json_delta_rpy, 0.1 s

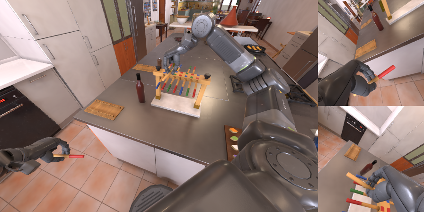R 479 -330 346, 0 0 -100, 87 50 0, 7, tips 15 35 124, 24 57 125, 6 58 125, -10 43 56, -22 42 51. L 401 237 141, 0 0 -100, -86 50 0, 7, tips 15 -36 124, 24 -58 125, 6 -58 125, -10 -43 55, -22 -42 51. Base. Head -28 45. Camera 62 -40 604, 62 -33 -71, -47 -88 0

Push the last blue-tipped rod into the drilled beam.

{"right": {"grip": 0.00}, "left": {"position": {"x": 0.3, "y": -0.4, "z": 0.0}, "grip": 0.00}, "base": {"forward": -11.6, "left": -17.1, "turn_left": 0.8}}
